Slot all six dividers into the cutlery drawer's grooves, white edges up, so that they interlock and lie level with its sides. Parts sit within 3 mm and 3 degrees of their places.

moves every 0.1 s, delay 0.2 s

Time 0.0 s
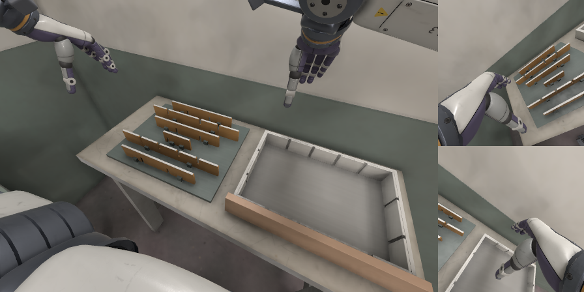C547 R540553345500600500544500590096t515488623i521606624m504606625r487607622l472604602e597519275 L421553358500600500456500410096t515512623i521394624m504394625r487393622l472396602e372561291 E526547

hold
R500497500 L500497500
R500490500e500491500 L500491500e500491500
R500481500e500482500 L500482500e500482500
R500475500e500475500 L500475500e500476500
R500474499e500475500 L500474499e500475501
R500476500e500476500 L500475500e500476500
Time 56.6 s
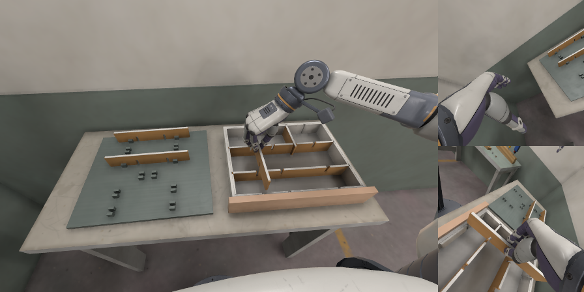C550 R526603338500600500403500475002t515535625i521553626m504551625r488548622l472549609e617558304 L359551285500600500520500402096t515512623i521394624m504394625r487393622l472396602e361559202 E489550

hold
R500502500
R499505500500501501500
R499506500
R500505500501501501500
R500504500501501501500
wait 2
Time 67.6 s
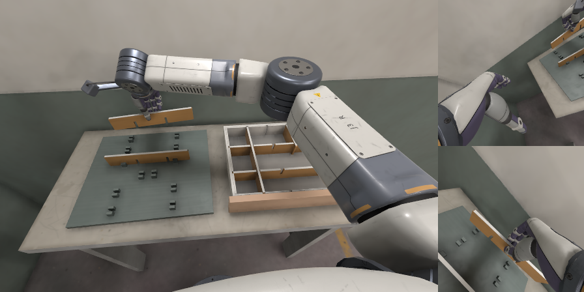C550 R446596365500600501447499585002t516538625i521556626m504554625r487550622l472551610e539550332 L359550285500600500520500402096t515512623i521394624m504394625r487393622l472396602e361558202 E489550

R554501482499467500500e572505498
R557502481500467500500
R561501481499467500500
R564501481499468500500
R568501481499469500500
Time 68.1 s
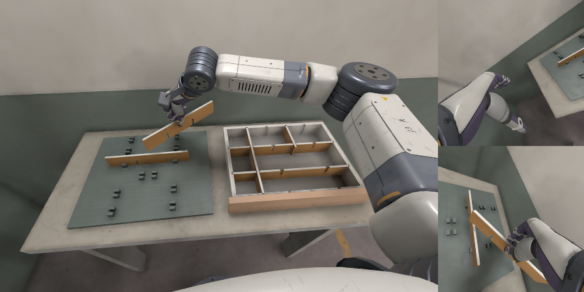C550 R474598356500600501410500544002t516538625i521556626m504554625r487550622l472551610e574554330 L359551285500600500520500402096t515512623i521394624m504394625r487393622l472396602e361559202 E489550

R569501481499471500500
R569501482499473500500e554506469
R570501483499476499500t499512495i500491497m500499499e551503466
R570501484499479499500e547501464
R569502484499481499500e542501463
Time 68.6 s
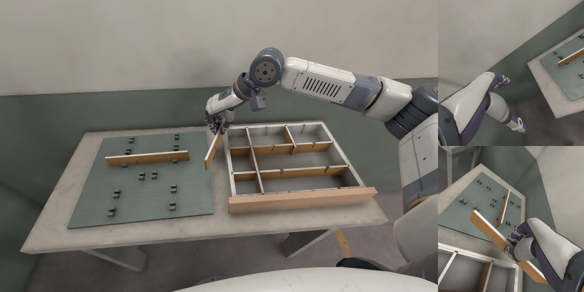C550 R509598348500600501400500499002t516538625i521556626m504554625r487550622l472551610e603558316 L359551285500600500520500402096t515512623i521394624m504394625r487393622l472396602e361559201 E489550

R568501485499484500500e539498461
R566502486499487500500
R557505488499491500500
R543510491499494499500
R527513495499497499500i499492497m500500501
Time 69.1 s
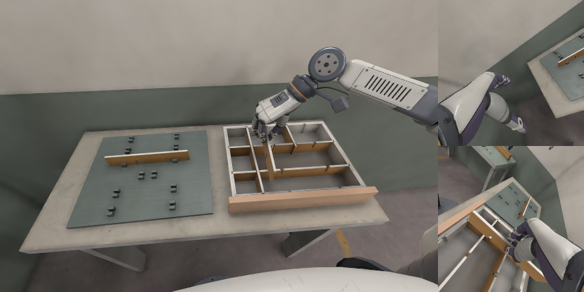C550 R538598341499600501403500478002t516538624i521555626m504554624r487550622l472551610e622556297 L359550285500600500520500402096t515512623i521394624m504394625r487393622l472396602e361558202 E489550

R513512498
R504508500
R501505500m500498498
R500502500
R500501500
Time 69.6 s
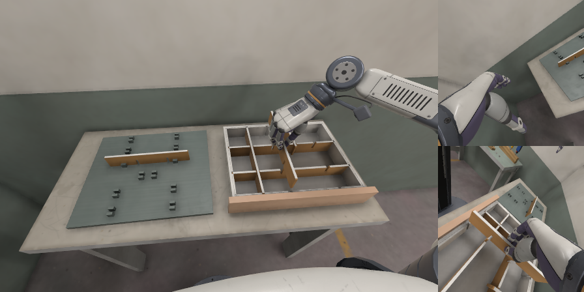C550 R545602340500600500403500475002t515538624i521555626m504554625r487550622l472551610e625557293 L359550285500600500520500402096t515512623i521394624m504394625r487393622l472396602e361558202 E489550

hold
hold
Rm500499500r501497498
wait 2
R500502500500499501500
R500505501
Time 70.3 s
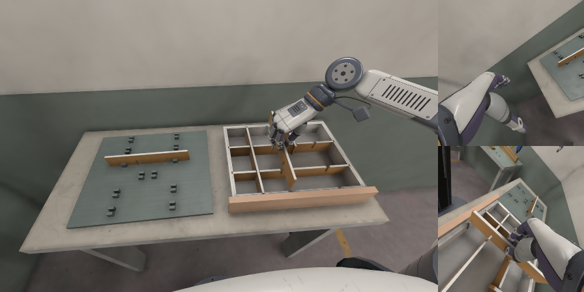C550 R545603340500600500403500475002t515538624i521555626m504553624r488549621l472551610e625557293 L359550285500600500520500402096t515512623i521394624m504394625r487393622l472396602e361558202 E489550

R500506501500499501500t499512496r500498499
R500506500499499501500
R500504500
R500503500500499501500
hold
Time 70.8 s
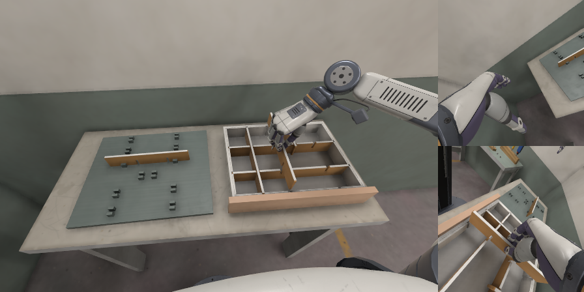C550 R545605340499600499404498474002t515538624i521555626m504553624r487549621l472551610e625558293 L359550285500600500520500402096t515512623i521394624m504394625r487393622l472396602e361558202 E489550

hold
hold
R500500500
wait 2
R500501500
R500503500499500500500
R500505500
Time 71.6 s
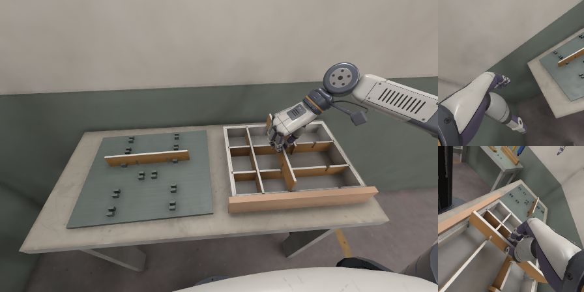C550 R545606340498600499404498473002t515538624i521555626m504553624r487549621l472551610e625558293 L359550285500600500520500402096t515512623i521394624m504394625r487393622l472396602e361558202 E489550

R500506500499500499500m500500501
R500506500
R500506500
R500506500
R500506499
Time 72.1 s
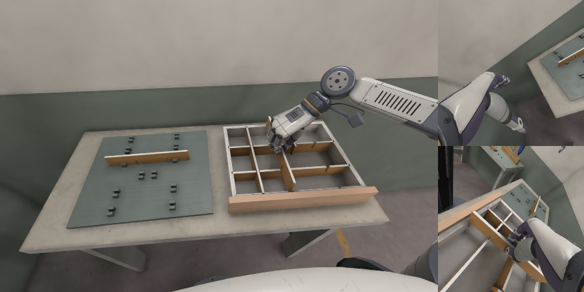C550 R545609340499600498404498473002t515538624i521555626m504554626r487550621l472551610e625559293 L359550285500600500520500402096t515512623i521394624m504394625r487393622l472396602e361558202 E489550

R500506499
R500506499
R500506500m500499499
R500506500
R500506500
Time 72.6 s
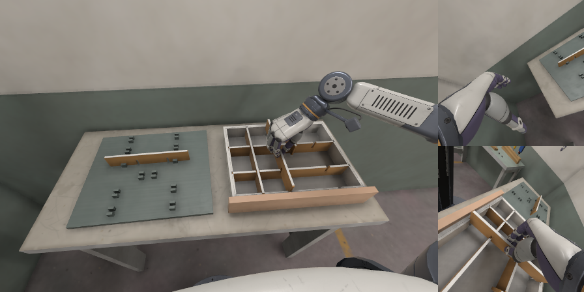C550 R545612340499600498404498473002t515538624i521555626m504554625r487550621l472551610e625560293 L359550285500600500520500402096t515512623i521394624m504394625r487393622l472396602e361558202 E489550

R500506500
R500506500
R500506500
R500506500
R500505500
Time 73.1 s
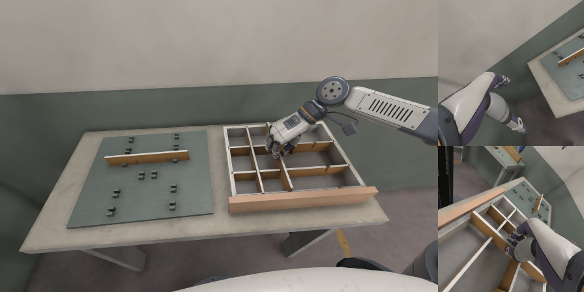C550 R545615340499600498404498473002t515538624i521555626m504554625r487550621l472551610e624561293 L359550285500600500520500402096t515512623i521394624m504394625r487393622l472396602e361558202 E489550

R500505500
R500506500
R500506500
R500506500
R500506500
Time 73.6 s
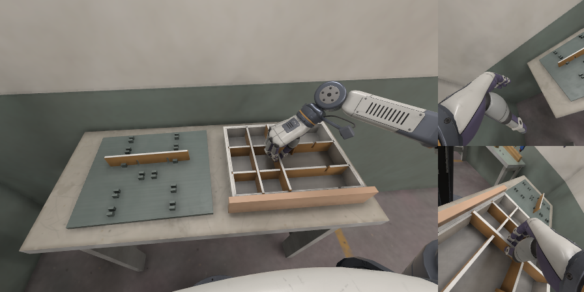C550 R545618340499600498404498473002t515538624i521555626m504554625r487550621l472551610e624562293 L359550285500600500520500402096t515512623i521394624m504394625r487393622l472396602e361558202 E489550

R500506500
R500504500
hold
hold
R500503500t499506499i500496499r500499500
Rt501500500i500499500r500499500
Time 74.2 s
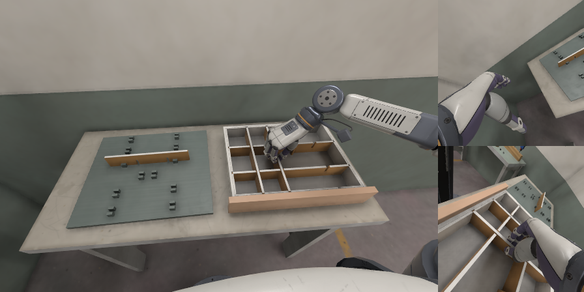C550 R545620340499600498404498473002t515538624i521555626m504554625r487549621l472551610e624562293 L359550285500600500520500402096t515512623i521394624m504394625r487393622l472396602e361558202 E489550

Rt500498500i500502500m500502500r500502500l500502500
R500499500t500496499i500504499m500505500r500505500l500505500
R500493500t500490499i500511499m500512500r498518501l500515500
R500485500t500486499i500515499m500514500r500518501l500518500e501491500
R500473500t500490500i500511500r501513500l500514500e502488499
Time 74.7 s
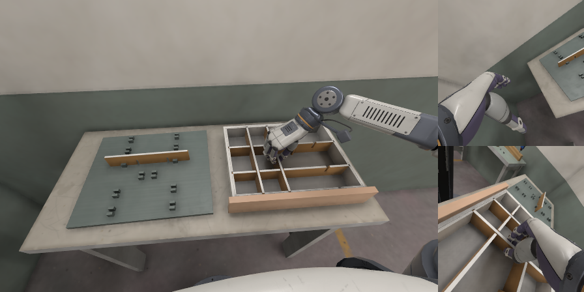C550 R545619340499600498404498473016t515531624i521562625m504561625r486560622l472560610e624562293 L359550285500600500520500402096t515512623i521394624m504394625r487393622l472396602e361558202 E489550

R497462500t500496500r501507499l501508500e501490500
R482458500500502500500l500504500e495492509
R464462501500505500500r500502500e487495520
R446476502500508500500i500499500m500501500e478499530
R436490503500512500500e473502534
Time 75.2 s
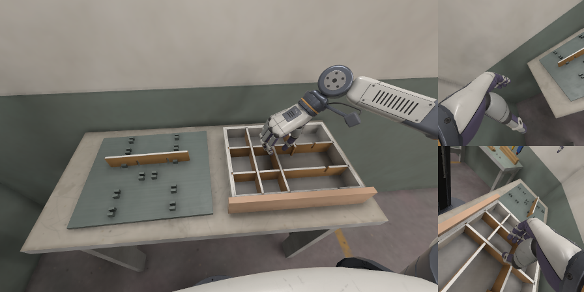C550 R536602340499600499403499477031t515524624i521570625m504569625r487571621l472572610e622558297 L359551285500600500520500402096t515512623i521394624m504394625r487393622l472396602e361559202 E489550

R431499502500516500500e468502536
R431501502500519500500e464501536
R429501501500522500500e458497537
R429500502501525500500e453497536
R431500502501528500500e449495534
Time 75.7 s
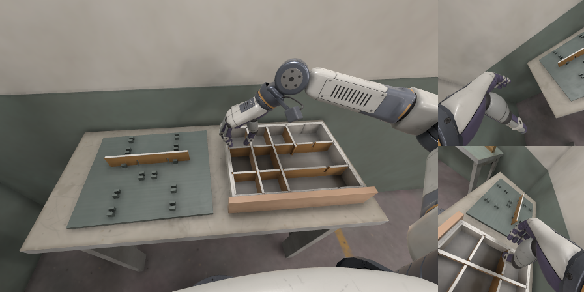C550 R505601341500600498400500504031t515524624i521569625m504570625r487571622l472572610e605558314 L359551285500600500520500402096t515512623i521394624m504394625r487393622l472396602e361559202 E489550

R432500502501530500500
R436501502501532500500
R440501502501532500500
R445501502501532500500
R448500502501532500500
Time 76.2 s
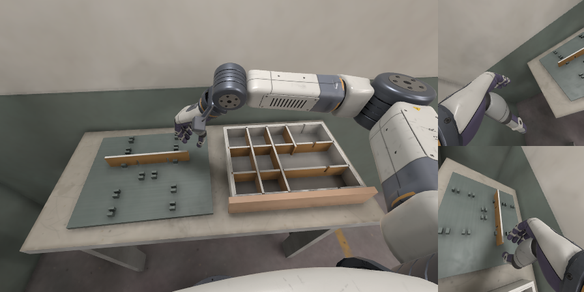C550 R472601341500600499414500552031t515524624i521569625m504570625r487571622l472572610e577556329 L359551285500600500520500402096t515512623i521394624m504394625r487393622l472396602e361559202 E489550

R451500502501532500500e432494508
R454501502501532500500e431495502
R458503502501530499500e436498497
R463507501500527500500e442503493
R472513501500522500500e456505492
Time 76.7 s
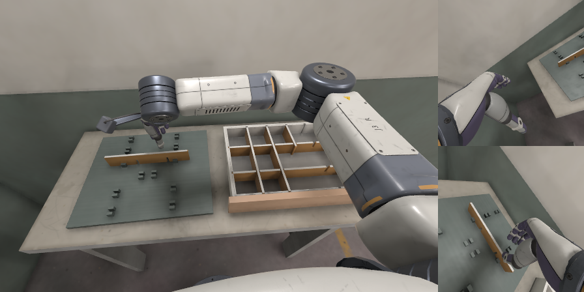C550 R446601342500600500458500591031t515524624i521569625m504570625r487571622l472572610e543555332 L359551285500600500520500402096t515512623i521394624m504394625r487393622l472396602e361559202 E489550

R481517501501515500500
R490515501501508500500
R497511500500503500500
R500506501500501500500
R500504500
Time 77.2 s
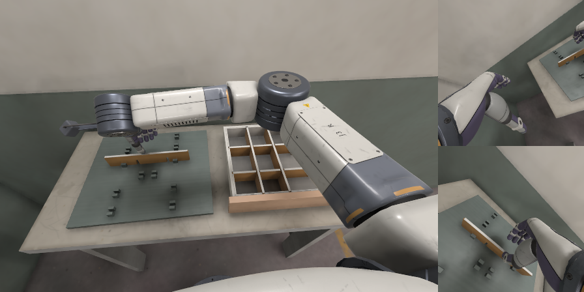C550 R439607342500600500475500597031t515524624i521569625m504570625r487571622l472572610e529557329 L359550285500600500520500402096t515512623i521394624m504394625r487393622l472396602e361558202 E489550

hold
hold
hold
hold
R500506500t500504500i500496500m500496500r500495500l500495500
R500514499
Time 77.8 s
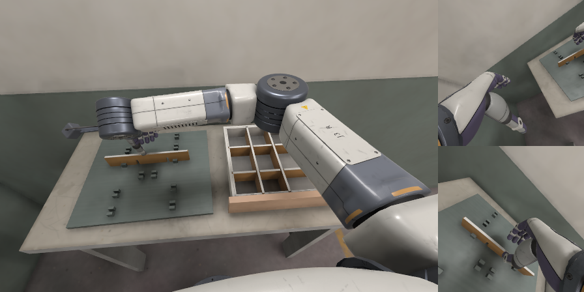C550 R439608343500600500475500597031t515524624i521569625m504570625r487571622l472572610e529558329 L359550285500600500520500402096t515512623i521394624m504394625r487393622l472396602e361558202 E489550

R500521499m500496500r500495500l500495500
R500523500t499503500i500496500m500496500r500495500l500494500
R500520500t499503500i500496500m500496500r500495500l500494500
R500514500i500496500m500496500r500495500l500494500
Rt500503500i500496500m500496500r500495500l500493500
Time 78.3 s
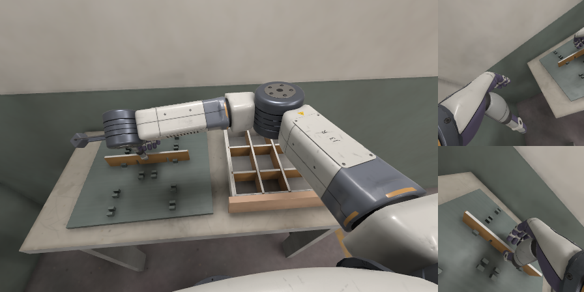C550 R439617342500600500475500597020t515529624i521563625m504564625r487563622l472564610e529563329 L359550285500600500520500402096t515512623i521394624m504394625r487393622l472396602e361558202 E489550

R500503500t500503500i500496500m500496500r500495500l500494500e500504499
Rt500504500i500496500m500496500r500495500l500493499e500504499
Rt500504500i500496500m500496500r500495500
Rt500504500i500496500m500496500r500495500
Rt500504500i500496500m500496500r500495500
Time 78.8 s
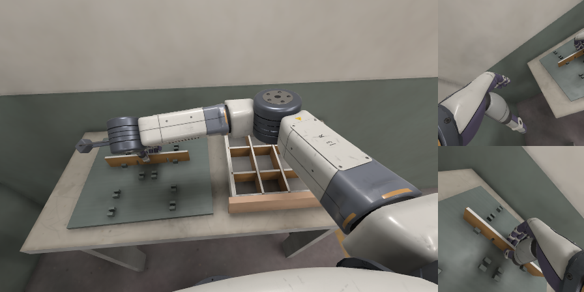C550 R439619342500600500475500597009t515534624i521558625m504558625r487555622l472554609e529566328 L359551285500600500520500402096t515512623i521394624m504394625r487393622l472396602e361559202 E489550

Rt500504500i500495500m500496500
Rt500499500i501500500m500495500
Rt500502499i500498499m500501500r500498500l500498500
Rt501507498i500497498m500500499
Rt501512496i499494498
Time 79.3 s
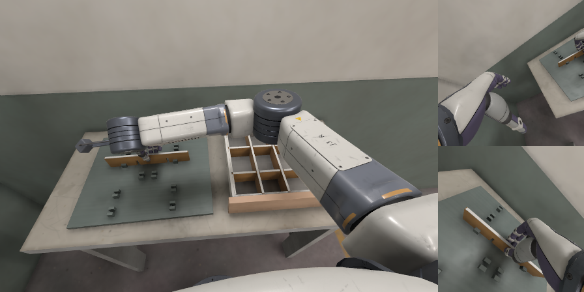C550 R439619342500600500475500597004t515535624i521555625m504553625r487550622l472553609e529566328 L359551285500600500520500402096t515512623i521394624m504394625r487393622l472396602e361559202 E489550

Rt501512496m500498499r501498499
hold
Rt501510497i500493498r501497498
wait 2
R500493500r500498499
R500485500
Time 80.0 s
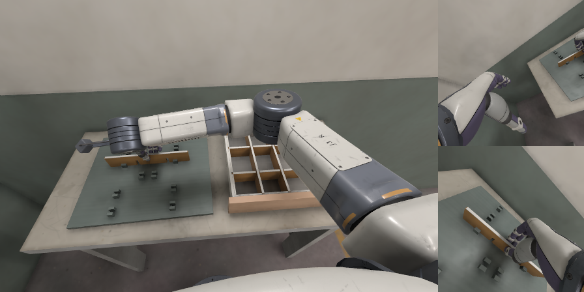C550 R439619342500600500475500597002t515537624i521555626m504553625r488550622l472552609e529566328 L359551285500600500520500402096t515512623i521394624m504394625r487393622l472396602e361559202 E489550

R500470500
R503460500
R516454500500505500500
R534459500500511500500
R553474502500517500500e534488508
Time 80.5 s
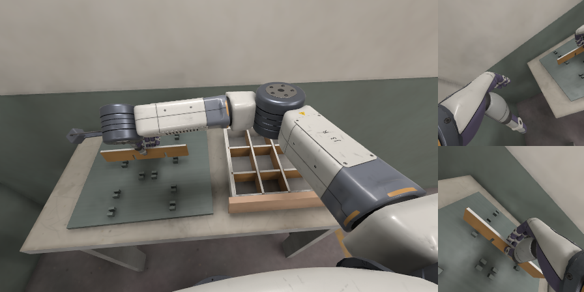C550 R440607342500600500476500597002t516537624i521555626m504553625r487550622l472552609e530559330 L359551285500600500520500402096t515512623i521394624m504394625r487393622l472396602e361559202 E489550

R566489502500521500500e544486508
R572499502500522499500e550473506 Le500499500
R573501502499523499500e551460502
R573500502499524499500e552458498
R573501502499524500500e551464493
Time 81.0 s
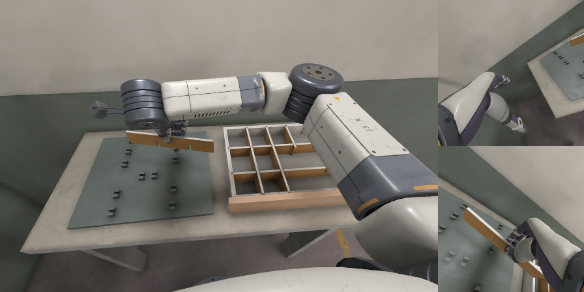C550 R468598343500600501507499600002t516537624i521555626m504553625r487550622l472552609e551548333 L359551285500600500520500402096t515512623i521394624m504394625r487393622l472396602e361559201 E489550

R573501502500523499500e549467489
R574501502500523499500e551471485
R574500501499523499500e551477482
R572501501499523500500e551483479
R572501502499523500500t499510497i499493497e552490476
